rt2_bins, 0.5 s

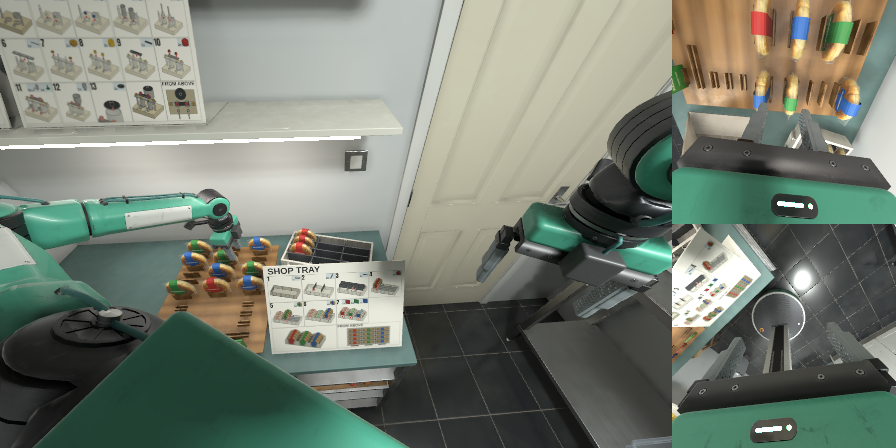R 403 -131 525, 0 0 -100, 0 -100 0, 110. L 438 581 196, 0 0 -100, 91 42 0, 42. Base. Head 26 43. Camera 129 39 809, 66 32 -68, 44 -90 0

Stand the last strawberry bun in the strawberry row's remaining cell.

0 128 128 128 128 128 128 0 63 172 105 130 127 143 150 128 128 128 128 128
